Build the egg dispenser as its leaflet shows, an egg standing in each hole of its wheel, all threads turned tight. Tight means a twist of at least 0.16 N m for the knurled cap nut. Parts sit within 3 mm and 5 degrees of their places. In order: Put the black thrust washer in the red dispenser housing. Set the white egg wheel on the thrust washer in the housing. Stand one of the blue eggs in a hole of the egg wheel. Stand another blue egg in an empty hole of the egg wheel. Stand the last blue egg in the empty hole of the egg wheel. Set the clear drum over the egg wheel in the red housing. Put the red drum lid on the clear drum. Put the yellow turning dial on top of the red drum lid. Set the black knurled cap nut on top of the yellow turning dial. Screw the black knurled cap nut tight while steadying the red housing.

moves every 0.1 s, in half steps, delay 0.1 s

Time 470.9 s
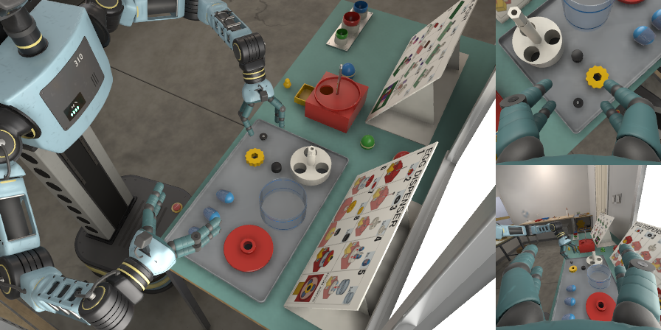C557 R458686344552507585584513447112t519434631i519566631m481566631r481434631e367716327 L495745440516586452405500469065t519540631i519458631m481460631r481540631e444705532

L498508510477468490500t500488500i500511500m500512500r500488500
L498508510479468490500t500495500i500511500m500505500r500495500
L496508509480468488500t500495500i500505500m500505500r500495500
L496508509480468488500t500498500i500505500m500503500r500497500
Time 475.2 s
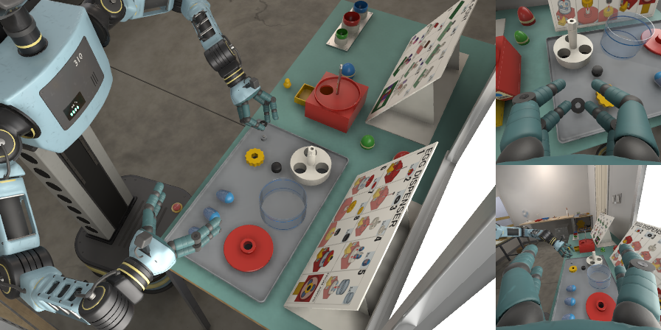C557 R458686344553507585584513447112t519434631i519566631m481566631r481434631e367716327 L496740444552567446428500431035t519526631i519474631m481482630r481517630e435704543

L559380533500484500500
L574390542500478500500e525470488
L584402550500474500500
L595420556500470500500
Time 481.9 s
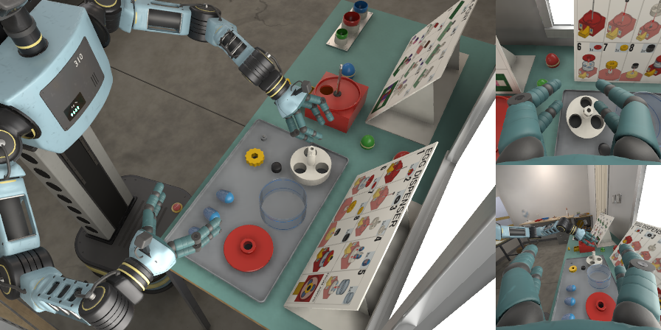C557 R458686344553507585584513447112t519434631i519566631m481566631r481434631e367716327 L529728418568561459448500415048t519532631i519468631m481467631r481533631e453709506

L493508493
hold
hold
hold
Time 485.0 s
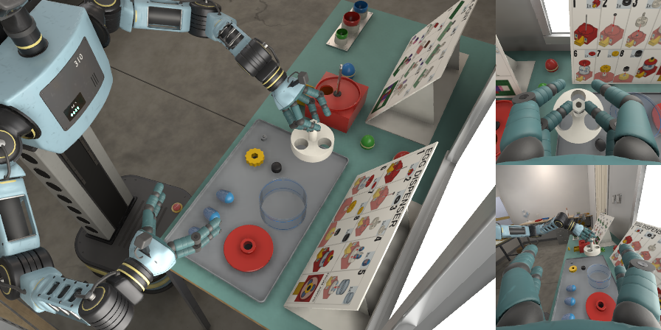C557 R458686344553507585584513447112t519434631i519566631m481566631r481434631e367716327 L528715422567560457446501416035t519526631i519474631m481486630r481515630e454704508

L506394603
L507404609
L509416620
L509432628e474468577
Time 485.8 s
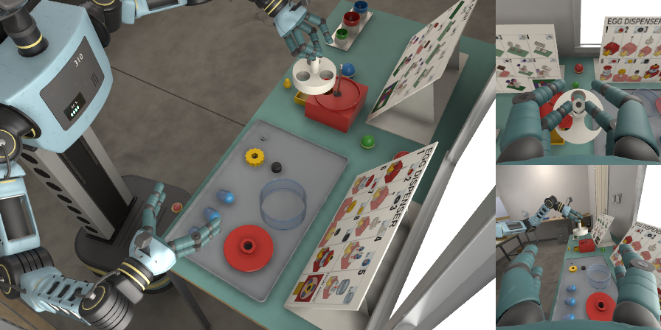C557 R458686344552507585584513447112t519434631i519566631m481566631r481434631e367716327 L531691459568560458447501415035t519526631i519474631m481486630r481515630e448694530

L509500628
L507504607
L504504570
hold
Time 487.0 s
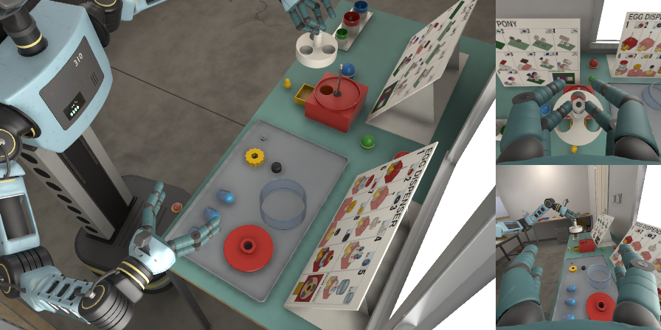C557 R458686344553507585584513447112t519434631i519566631m481566631r481434631e367716327 L538692478568560458447500415035t519526631i519474631m481486630r481515630e443693539

L579504447
L569502454
L545500467
hold
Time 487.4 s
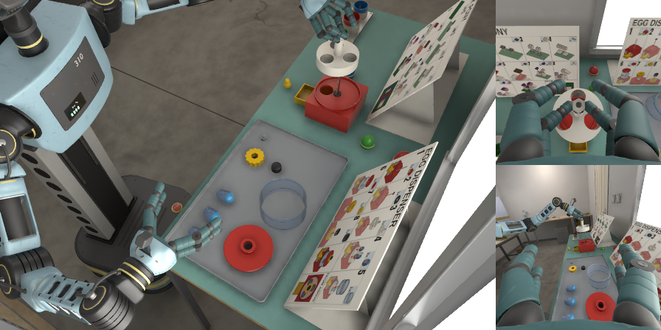C557 R458686344553507585584513447112t519434631i519566631m481566631r481434631e367716327 L549693471567561457446500416035t519526631i519474631m481486630r481515630e450693528

hold
hold
hold
hold
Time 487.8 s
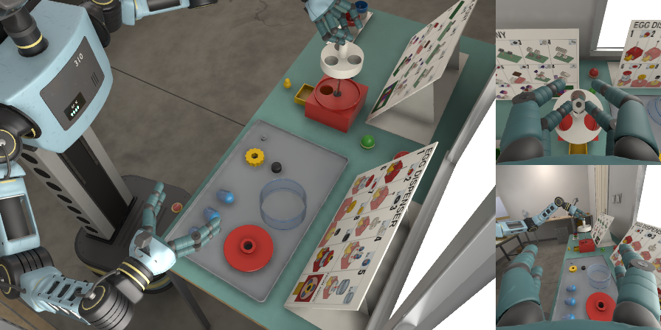C557 R458686344553507585584513447112t519434631i519566631m481566631r481434631e367716327 L551693470568560458447500415035t519526631i519474631m481486630r481515630e452692524

L498502502
L498504502
L498508502e500498502
L498512500
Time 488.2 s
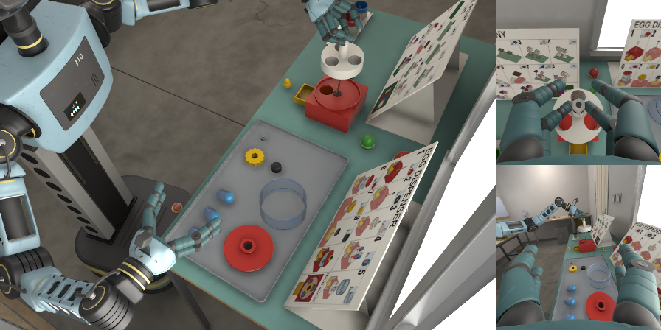C557 R458686344553507585584513447112t519434631i519566631m481566631r481434631e367716327 L551694470568560458447500415035t519526631i519474631m481486630r481515630e452693525

L498510500
hold
hold
hold
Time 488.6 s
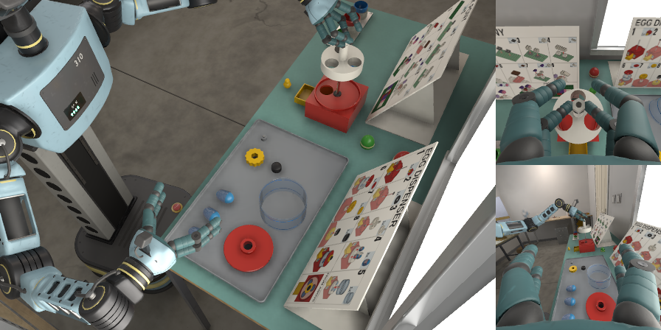C557 R458686344553507585584513447112t519434631i519566631m481566631r481434631e367716327 L551695470568560458447500415035t519526631i519474631m481486630r481515630e451693525

hold
L498528502
L498558502
L498590502
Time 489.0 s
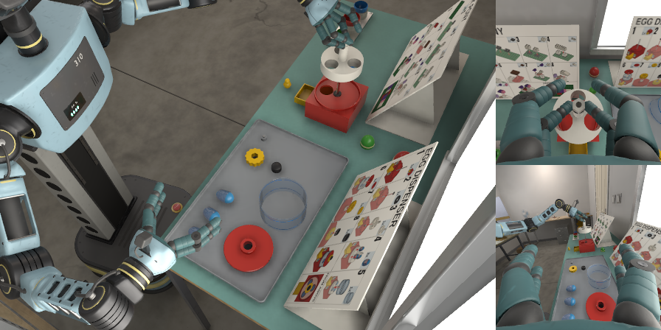C557 R458686344553507585584513447112t519434631i519566631m481566631r481434631e367716327 L551699470568560458447500415035t519526631i519474631m481486630r481515630e451694526

L498608502
L498608502
L496598501
L496574501
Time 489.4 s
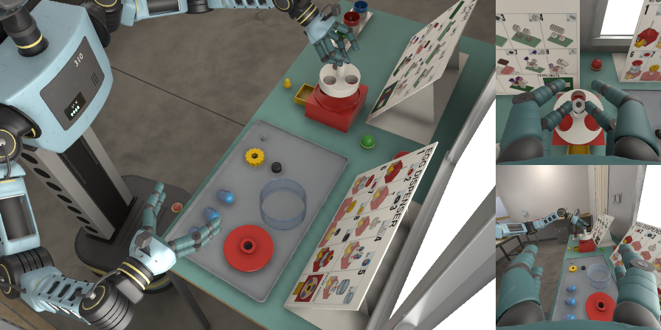C557 R458686344553507585584513447112t519434631i519566631m481566631r481434631e367716327 L551715470568560458447500415035t519526631i519474631m481486630r481515630e448701528

L496552501
L496528501
hold
hold
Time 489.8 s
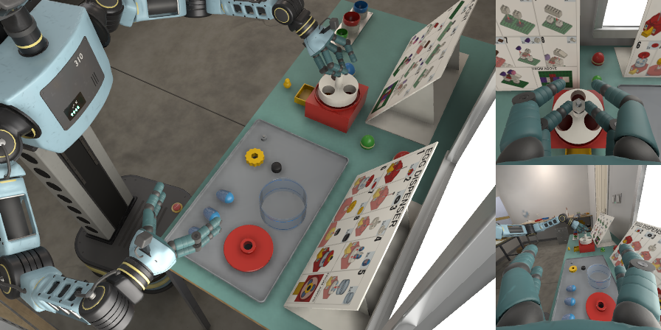C557 R458686344553507585584513447112t519434631i519566631m481566631r481434631e367716327 L551722470568560458447500415035t519526631i519474631m481486630r481516630e447703528

hold
hold
Lt500519500i500487501m500493500r500507500
Lt500524501i500486501m500495499r500506499
Lt500524500i500486501m500495499
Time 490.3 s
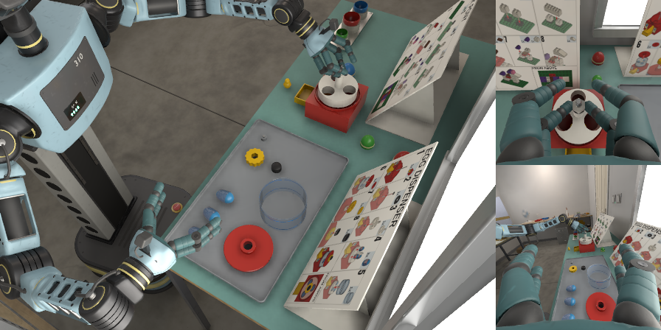C557 R458686344553507585584513447112t519434631i519566631m481566631r481434631e367716327 L551722470568560458447500415048t519534632i519470632m481484630r481517630e447703528

Lt500524496i500486499m500493499r500507499
Lt500524494i500486499m500490501r500509501
Lt500522493i500486498r500507501
Lt500516495i500486498
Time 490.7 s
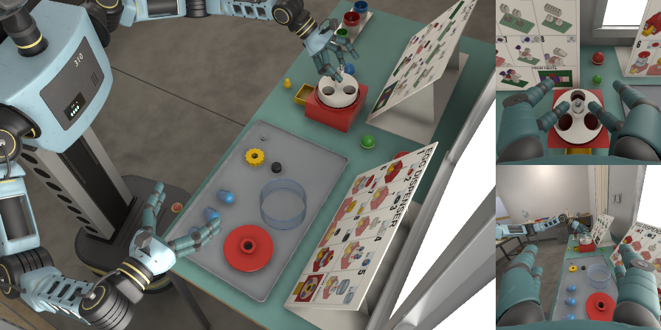C557 R458686344553507585584513447112t519434631i519566631m481566631r481434631e367716327 L551722470568560458447500415095t519565628i519453632m481476630r481526630e447703528

L498500500t500512495i500486497m500497501r500502501
Lt500510496i500486496
Lt500509496i500486496
Lt500508496i500488496
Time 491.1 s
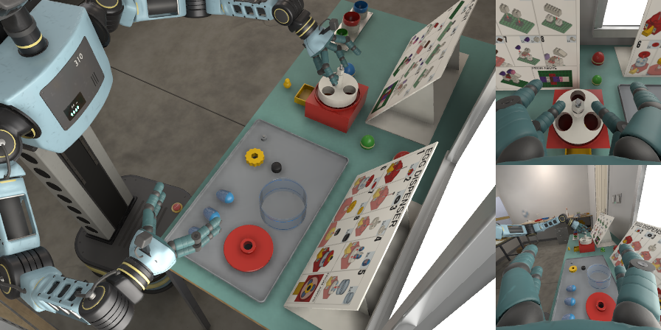C557 R458686344553507585584513447112t519434631i519566631m481566631r481434631e367716327 L551722470568560458447500415112t519581622i519438629m481472631r481529631e447703528

L498498502t500508495i500491497
Lt500507495i500493497
Lt500505496i500494498
L498494502i500495498
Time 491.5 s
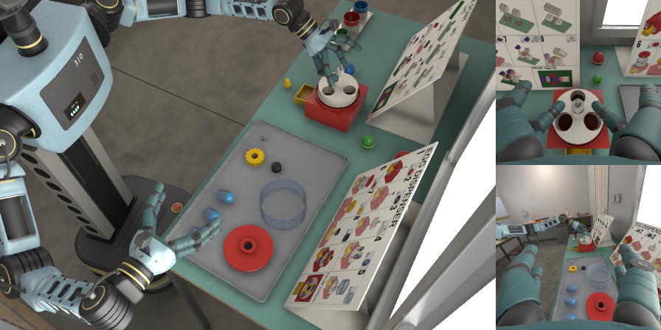C557 R458686344553507585584513447112t519434631i519566631m481566631r481434631e367716327 L551722470568560458447500415112t519590617i519427625m481471631r481529631e447703528

L496468499i500495498e506484499
L489442494i500496498
L465430471i500496498
L434438447i500496499
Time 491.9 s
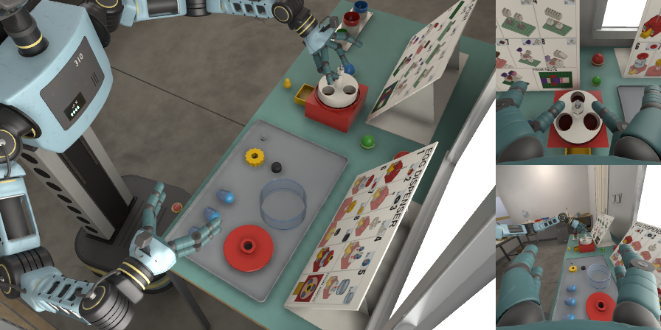C557 R458686344553507585584513447112t519434631i519566631m481566631r481434631e367716327 L551717469568560458447500415112t519592615i519422623m481471631r481529631e448701529

L410458427500498500500i500497499
L393480415i500497499
L386498410500496500500i500496498
L385510408i500496498
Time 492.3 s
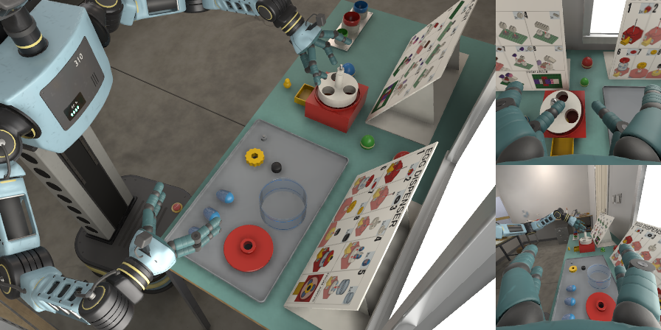C557 R458686344552507585584513447112t519434631i519566631m481566631r481434631e367716327 L537711458568560459448501415112t519592615i519418622m481471631r481529631e446701531

L385522406498498500500i500496498e500520490
L385528406498498500500i500496497e504522480
L387538408i500496497
L389542409498498500500i500496497
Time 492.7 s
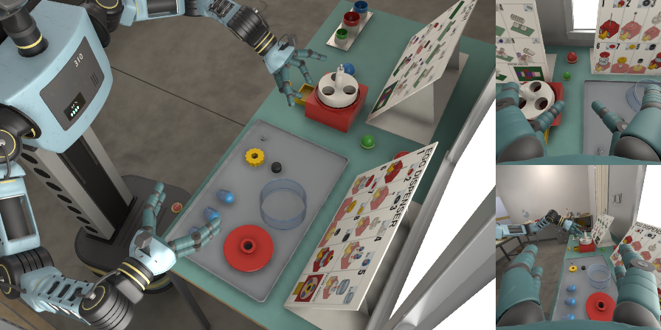C557 R458686344552507585584513447112t519434631i519566631m481566631r481434631e367716327 L522714445569560460449501414112t519592615i519414619m481471631r481529631e446704530

L388546410
L388546410498498500500i500497498
L390546411e510540437
L390546413500498500500i500498499
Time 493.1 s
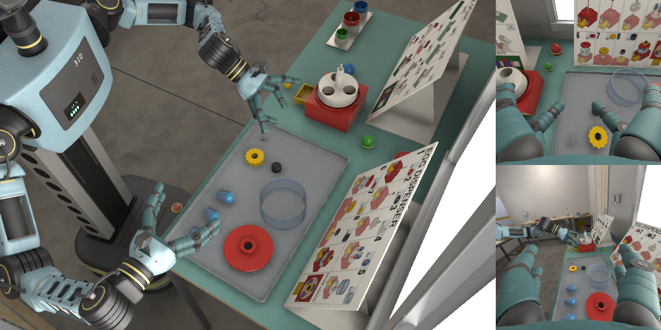C557 R458686344552507585584513447112t519434631i519566631m481566631r481434631e367716327 L502722429570559460451500413112t519592615i519409616m481471631r481529631e447712521

L390546413500498500500
L390546413500498500500
L390548413500498500500
L390548411500498500500i500499499e472564395
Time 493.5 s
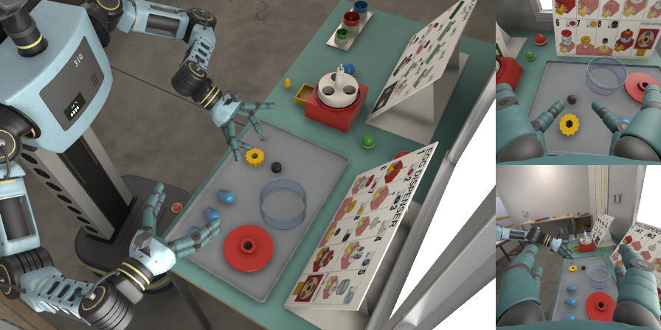C557 R458686344553507585584513447112t519434631i519566631m481566631r481434631e367716327 L485729415571559462452501412112t519592615i519408615m481471631r481529631e447719508

L392550413498498500500e450578393
L395554418498498500500e433582398
L418564438i500499499e430574428
L444570459e434560460
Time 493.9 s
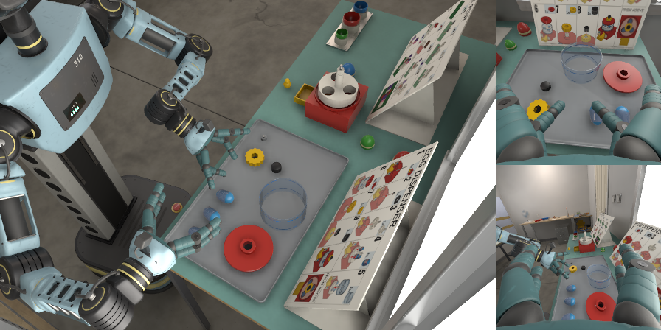C557 R458686344553507585584513447112t519434631i519566631m481566631r481434631e367716327 L470737402571559462453501412112t519592615i519407615m481471631r481529631e442728495

L471556480e454540485
L487534494500500500500
hold
hold
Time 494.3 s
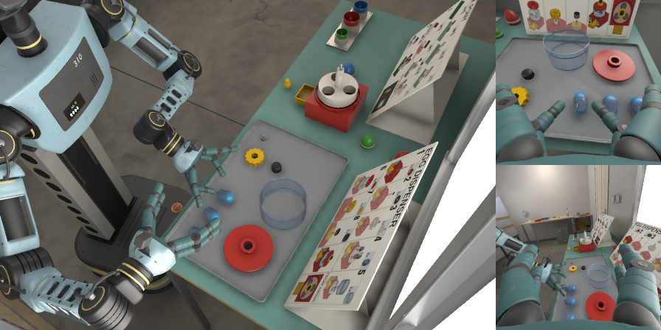C557 R458686344553507585584513447112t519434631i519566631m481566631r481434631e367716327 L464746397572559463453501411112t519592615i519407614m481471631r481529631e433736490

L498500502
hold
L500500502
L503514496
L505528493
